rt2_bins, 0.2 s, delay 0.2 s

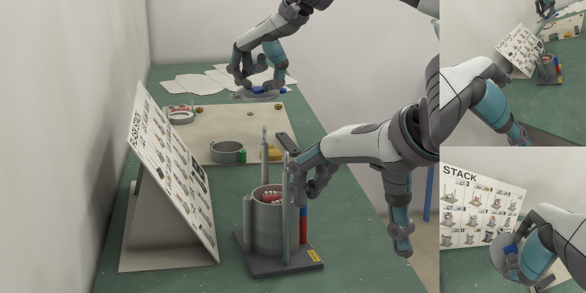R 615 -64 272, 1 -1 -100, 83 -56 2, 13, tips 24 34 134, 26 79 136, 9 55 79. L 552 501 261, 2 -23 -97, -66 73 -19, 119, tips 22 14 152, 30 -130 154, 6 -130 154. Base. Camera 735 1163 620, -3 -93 -36, -100 4 -4

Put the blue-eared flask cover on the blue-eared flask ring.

0 126 166 131 127 128 123 255 128 128 128 128 128 128 128 128 128 128 128 128 128 128 128 0 128 128 128 128 128 128 128 128 128 128 128 128
